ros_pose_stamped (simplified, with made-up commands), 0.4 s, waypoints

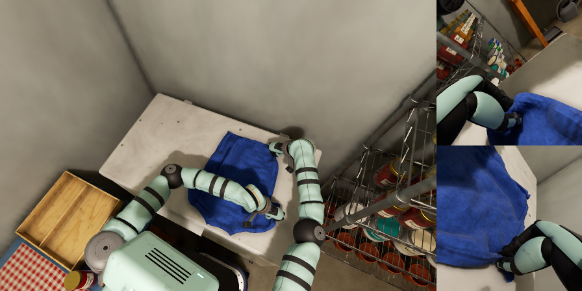R 693 -86 44, 13 -3 -99, 22 98 0, 0, tips 13 31 105, 19 41 105, 4 38 105. L 429 -170 44, 0 0 -100, -23 97 0, 0, tips 13 -29 105, 17 -42 105, 7 -42 107. Base. Camera 217 -120 966, 40 27 -88, 42 -90 -8
right_pose: {position: {x: 0.6927, y: -0.0863, z: 0.0438}, orientation: {x: 0.111, y: 0.992, z: -0.006, w: 0.067}}
right_gripper: {position: 0.0000}
right_thumb: {thumb_x: 0.0135, thumb_y: 0.0309, thumb_z: 0.1051}
right_index: {index_x: 0.0190, index_y: 0.0406, index_z: 0.1050}
right_middle: {middle_x: 0.0040, middle_y: 0.0383, middle_z: 0.1053}
left_pose: {position: {x: 0.4294, y: -0.1695, z: 0.0439}, orientation: {x: 0.116, y: -0.993, z: -0.001, w: 0.001}}
left_gripper: {position: 0.0001}
left_thumb: {thumb_x: 0.0126, thumb_y: -0.0293, thumb_z: 0.1050}
left_index: {index_x: 0.0171, index_y: -0.0420, index_z: 0.1053}
left_middle: {middle_x: 0.0071, middle_y: -0.0419, middle_z: 0.1066}
base: {forward: 0.0000, left: 0.0000, turn_left: 0.000}

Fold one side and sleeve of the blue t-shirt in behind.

right_pose: {position: {x: 0.6930, y: -0.0852, z: 0.0514}, orientation: {x: 0.103, y: 0.992, z: -0.019, w: 0.074}}
right_thumb: {thumb_x: 0.0152, thumb_y: 0.0535, thumb_z: 0.0960}
right_index: {index_x: 0.0158, index_y: 0.0280, index_z: 0.0994}
right_middle: {middle_x: 0.0040, middle_y: 0.0325, middle_z: 0.1017}
left_pose: {position: {x: 0.4296, y: -0.1646, z: 0.0625}, orientation: {x: 0.112, y: -0.994, z: 0.010, w: -0.002}}
left_gripper: {position: 0.0000}
left_thumb: {thumb_x: 0.0151, thumb_y: -0.0512, thumb_z: 0.0963}
left_index: {index_x: 0.0163, index_y: -0.0297, index_z: 0.0995}
left_middle: {middle_x: 0.0045, middle_y: -0.0323, middle_z: 0.1013}
base: {forward: 0.0001, left: 0.0000, turn_left: 0.000}
